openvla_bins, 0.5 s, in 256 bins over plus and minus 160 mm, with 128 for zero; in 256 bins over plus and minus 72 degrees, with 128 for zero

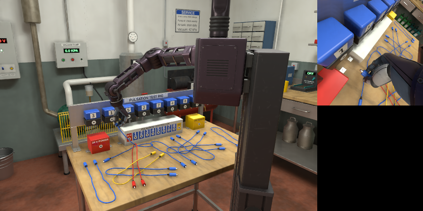R -218 97 1206, -38 91 17, 80 23 56, 9, tips 14 27 104, 18 49 106, 3 49 105, -11 44 103, -24 44 92. Base. Camera 1414, 0 -96 -28

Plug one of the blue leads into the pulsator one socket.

113 117 156 125 123 125 0 128 128 128 128 128 128 128 128 128 128 128 128 128 128 128 128 128 128
